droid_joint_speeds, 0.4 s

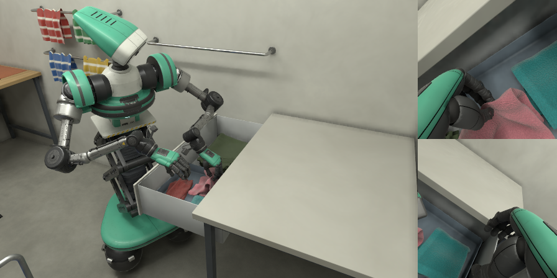R joints 49 32 -47 113 38 -59 25, 538 7 237, 15 26 -95, 80 54 27, 60, tips 15 10 125, 21 84 126, 4 84 125, -12 85 121, -28 86 109. L joints 39 48 -56 117 12 -87 88, 482 201 94, 1 -2 -100, -85 -52 1, 2, tips 11 -41 123, 21 -57 126, 3 -59 126, -12 -52 122, -28 -52 109. Torso joints 181. Base. Camera 1454 -457 976, -72 48 -50, 57 82 -4

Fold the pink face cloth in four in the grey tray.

[0.00, 0.00, 0.00, 0.00, 0.00, 0.00, 0.00, 0.37, 0.000, 0.000, 0.000, 0.000, 0.000, 0.000, 0.000, 0.000, 0.000, 0.000, 0.000, 0.000, 0.000, 0.000, 0.000, 0.03, 0.07, -0.02, -0.11, 0.06, 0.30, -0.26, 1.00, 0.000, 0.000, 0.000, 0.000, 0.000, 0.000, 0.000, 0.000, 0.000, 0.000, 0.000, 0.000, 0.000, 0.000, 0.000, 0.000, 0.000, 0.000, 0.000]
